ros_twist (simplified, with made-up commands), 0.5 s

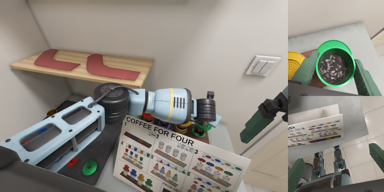R 300 -198 414, 0 0 -100, -14 -99 0, 110. L 573 -171 162, 56 -31 -76, -49 -87 0, 58. Base. Head 15 40. Camera 136 22 619, 74 20 -64, 26 -97 0

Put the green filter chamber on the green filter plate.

right_twist: {linear: {x: 0.000, y: 0.000, z: 0.000}, angular: {x: 0.00, y: 0.00, z: 0.00}}
right_gripper: {position: 0.110}
left_twist: {linear: {x: 0.044, y: -0.027, z: -0.019}, angular: {x: 0.00, y: 0.00, z: 0.00}}
left_gripper: {position: 0.048}
cmd_vel: {linear: {x: 0.000, y: 0.000}, angular: {z: 0.000}}
head: {pan: 0.00, tilt: 0.00}
